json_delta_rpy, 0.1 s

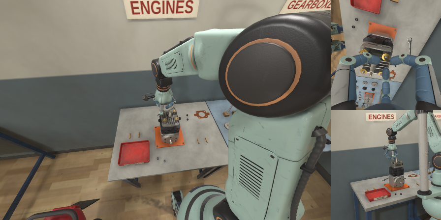R 447 153 271, 0 1 -100, 95 -31 0, 25, tips 0 -22 132, 17 9 131, -17 10 131. Base. Head -8 50. Camera 47 199 744, 64 -9 -77, -14 -99 0

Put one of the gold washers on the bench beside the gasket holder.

{"arm": {"position": {"x": 0.0, "y": 0.0, "z": -0.5}, "grip": 0.21}}
